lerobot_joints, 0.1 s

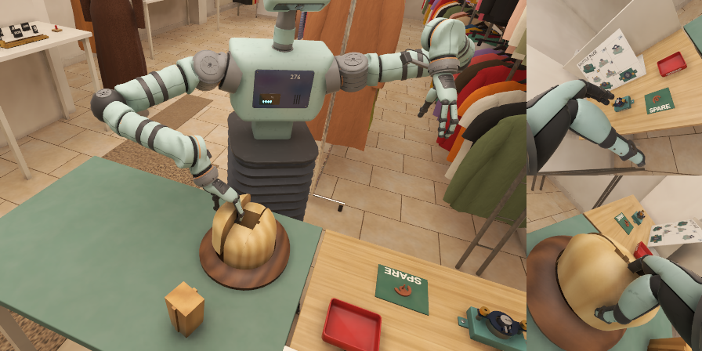R joints 46 73 -50 120 -115 57 159, 421 -196 107, 0 -1 -100, 51 86 0, 44, tips 13 15 105, 18 71 108, 3 71 106. L joints 78 95 -38 122 122 -102 83, 423 297 379, 0 0 -100, -100 0 0, 81, tips 13 10 103, 18 -89 104, 3 -90 105. Torso joints 291. Base. Camera 1056 -240 721, -78 16 -60, 15 99 8
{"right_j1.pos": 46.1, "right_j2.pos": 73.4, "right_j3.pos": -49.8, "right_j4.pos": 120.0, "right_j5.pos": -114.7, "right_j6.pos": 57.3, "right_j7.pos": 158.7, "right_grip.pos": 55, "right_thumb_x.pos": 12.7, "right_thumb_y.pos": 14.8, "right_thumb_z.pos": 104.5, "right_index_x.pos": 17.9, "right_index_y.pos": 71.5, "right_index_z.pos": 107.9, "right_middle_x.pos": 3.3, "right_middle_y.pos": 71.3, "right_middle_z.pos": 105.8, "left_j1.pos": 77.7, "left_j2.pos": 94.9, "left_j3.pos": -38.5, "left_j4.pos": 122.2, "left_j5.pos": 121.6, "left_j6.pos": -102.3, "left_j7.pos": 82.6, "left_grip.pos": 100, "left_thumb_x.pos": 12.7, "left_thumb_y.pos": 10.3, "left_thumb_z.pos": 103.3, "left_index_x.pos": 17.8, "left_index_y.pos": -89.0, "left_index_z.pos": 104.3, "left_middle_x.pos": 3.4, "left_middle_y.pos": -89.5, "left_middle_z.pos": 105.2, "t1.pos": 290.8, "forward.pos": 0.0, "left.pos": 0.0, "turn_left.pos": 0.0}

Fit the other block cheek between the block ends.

{"right_j1.pos": 46.0, "right_j2.pos": 72.2, "right_j3.pos": -49.5, "right_j4.pos": 118.0, "right_j5.pos": -111.6, "right_j6.pos": 57.3, "right_j7.pos": 156.9, "right_grip.pos": 36, "right_thumb_x.pos": 11.7, "right_thumb_y.pos": 35.7, "right_thumb_z.pos": 99.6, "right_index_x.pos": 17.6, "right_index_y.pos": 70.7, "right_index_z.pos": 108.0, "right_middle_x.pos": 3.7, "right_middle_y.pos": 53.5, "right_middle_z.pos": 102.3, "left_j1.pos": 77.6, "left_j2.pos": 94.9, "left_j3.pos": -38.4, "left_j4.pos": 122.2, "left_j5.pos": 121.5, "left_j6.pos": -102.3, "left_j7.pos": 82.5, "left_grip.pos": 100, "left_thumb_x.pos": 12.7, "left_thumb_y.pos": 10.3, "left_thumb_z.pos": 103.3, "left_index_x.pos": 17.8, "left_index_y.pos": -89.0, "left_index_z.pos": 104.3, "left_middle_x.pos": 3.4, "left_middle_y.pos": -89.5, "left_middle_z.pos": 105.2, "t1.pos": 290.9, "forward.pos": 0.0, "left.pos": 0.0, "turn_left.pos": 0.0}
